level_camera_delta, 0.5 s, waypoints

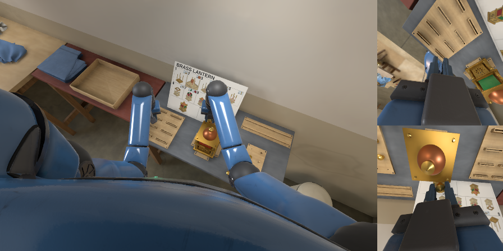R 105 733 401, 1 100 0, -98 1 19, 24. L -179 759 419, 0 100 0, 98 0 17, 13. Base. Camera 948, 0 89 45, 100 0 0

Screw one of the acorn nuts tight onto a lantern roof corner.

R479510506500487500476 L500500500 B500500500
